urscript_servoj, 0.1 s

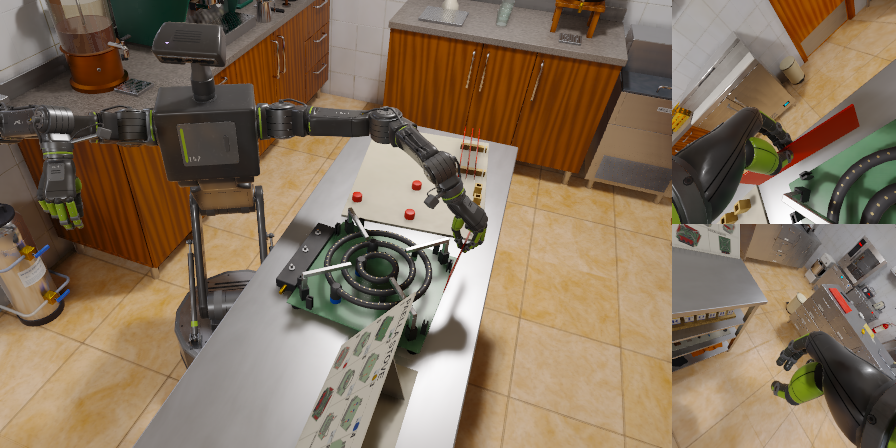R joints 129 67 -96 115 88 -85 49, 441 -281 1167, 0 0 -100, 100 0 0, 24, tips 15 28 125, 23 66 125, 6 66 125, -10 40 66, -22 39 59. L joints 110 68 -103 61 67 -72 48, 528 645 1055, 0 -1 -100, -59 -81 1, 0, tips 15 -39 123, 23 -52 125, 7 -52 125, -10 -43 55, -22 -42 51. Torso joints 409. Base. Camera 1422 149 1948, -74 13 -65, 15 99 3
servoj([2.2478, 1.1643, -1.6815, 2.0113, 1.5442, -1.4910, 0.8479]) # right
rq_move(192) # right
set_thumb([0.015, 0.028, 0.125]) # right
set_index([0.023, 0.066, 0.125]) # right
set_middle([0.006, 0.066, 0.125]) # right
set_ring([-0.010, 0.040, 0.066]) # right
set_little([-0.022, 0.039, 0.059]) # right
servoj([1.9150, 1.1941, -1.7974, 1.0567, 1.1724, -1.2613, 0.8303]) # left
rq_move(255) # left
set_thumb([0.015, -0.039, 0.123]) # left
set_index([0.023, -0.052, 0.125]) # left
set_middle([0.007, -0.052, 0.125]) # left
set_ring([-0.010, -0.043, 0.055]) # left
set_little([-0.022, -0.042, 0.051]) # left
set_torso([0.409])
set_base([0.000, 0.000, 0.0000])

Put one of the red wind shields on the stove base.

servoj([2.2489, 1.1650, -1.6808, 2.0126, 1.5451, -1.4919, 0.8484]) # right
rq_move(191) # right
set_thumb([0.014, 0.027, 0.125]) # right
set_little([-0.021, 0.039, 0.059]) # right
servoj([1.8925, 1.0647, -1.8124, 1.0101, 1.1652, -1.2853, 0.9515]) # left
set_thumb([0.016, -0.056, 0.117]) # left
set_index([0.022, -0.045, 0.122]) # left
set_middle([0.005, -0.044, 0.120]) # left
set_ring([-0.010, -0.044, 0.055]) # left
set_little([-0.021, -0.041, 0.051]) # left
set_base([0.000, 0.000, -0.0003])
